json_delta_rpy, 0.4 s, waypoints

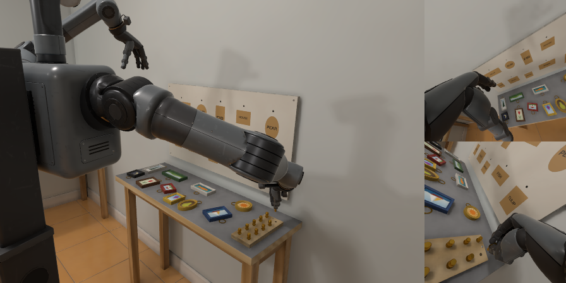R 581 -428 99, 18 1 -98, 87 47 16, 0, tips 17 39 122, 24 57 125, 6 55 124, -13 42 56. L 504 168 584, 0 0 -100, -100 0 0, 96, tips 17 13 122, 29 -106 123, 6 -107 125, -18 -107 121. Base. Camera -380 -667 596, 85 46 -26, 48 -88 2

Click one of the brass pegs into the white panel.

{"right": {"position": {"x": -9.6, "y": 35.7, "z": 101.9}, "rotation": {"roll": -6.5, "pitch": -24.0, "yaw": 3.0}, "thumb": {"thumb_x": 5.5, "thumb_y": 36.0, "thumb_z": -20.5}, "index": {"index_x": -2.0, "index_y": -23.8, "index_z": -11.6}, "middle": {"middle_x": 0.0, "middle_y": -19.4, "middle_z": -11.8}, "ring": {"ring_x": 0.2, "ring_y": -0.4, "ring_z": 0.8}}, "left": {"position": {"x": -0.9, "y": 0.0, "z": 0.9}, "rotation": {"roll": 0.0, "pitch": -0.1, "yaw": 0.0}}, "base": {"forward": 0.1, "left": 0.0, "turn_left": 0.0}}
